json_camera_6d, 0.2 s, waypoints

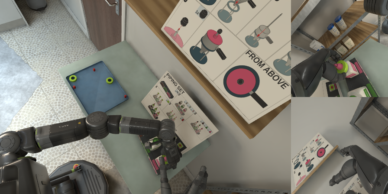R 104 195 496, 22 -91 35, 96 15 -22, 96, tips 15 -12 123, 21 106 124, 4 106 125, -13 107 122, -28 104 102. L 104 315 885, -13 43 89, -47 -82 33, 40, tips 16 -18 124, 24 -74 125, 6 -73 125, -10 -42 56, -22 -42 51. Base. Camera 1067, 13 -44 -89
{"right": {"position": [0.104, 0.195, 0.496], "rotation": [-0.151, -0.386, -0.910, 0.963, 0.149, -0.223], "gripper": 0.096, "thumb": [0.015, -0.012, 0.123], "index": [0.021, 0.106, 0.124], "middle": [0.004, 0.106, 0.125], "ring": [-0.013, 0.107, 0.122], "little": [-0.028, 0.104, 0.102]}, "left": {"position": [0.104, 0.315, 0.885], "rotation": [-0.873, 0.377, -0.310, -0.471, -0.818, 0.330], "gripper": 0.040, "thumb": [0.016, -0.018, 0.124], "index": [0.024, -0.074, 0.125], "middle": [0.006, -0.073, 0.125], "ring": [-0.010, -0.042, 0.056], "little": [-0.022, -0.042, 0.051]}, "base": [0.000, 0.000, 0.000]}

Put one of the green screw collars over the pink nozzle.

{"right": {"position": [0.104, 0.196, 0.496], "rotation": [-0.151, -0.386, -0.910, 0.963, 0.149, -0.223], "gripper": 0.096, "thumb": [0.015, -0.012, 0.123], "index": [0.021, 0.106, 0.124], "middle": [0.004, 0.106, 0.125], "ring": [-0.013, 0.107, 0.122], "little": [-0.028, 0.104, 0.102]}, "left": {"position": [0.104, 0.316, 0.887], "rotation": [-0.873, 0.377, -0.311, -0.471, -0.819, 0.329], "gripper": 0.027, "thumb": [0.016, -0.018, 0.124], "index": [0.024, -0.074, 0.125], "middle": [0.006, -0.073, 0.125], "ring": [-0.010, -0.042, 0.056], "little": [-0.022, -0.042, 0.051]}, "base": [0.000, 0.000, 0.000]}
